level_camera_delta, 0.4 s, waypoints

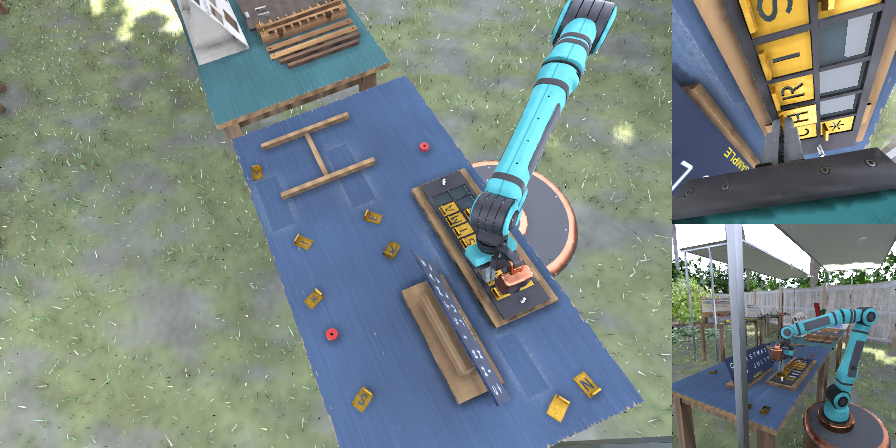R 289 1017 393, 11 96 -27, 93 0 37, 3. Base. Camera 1918, -9 87 49, 99 10 0

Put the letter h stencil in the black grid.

R499505500500501500497
